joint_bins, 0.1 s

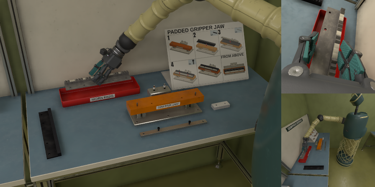R joints 108 14 2 64 60 -40 68, 1020 -258 102, 43 56 -71, 79 -62 -1, 55. Torso joints 770. Camera 49 793 936, 47 -69 -55, -83 -56 -1

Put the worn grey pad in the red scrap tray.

127 128 128 126 128 128 129 104 128
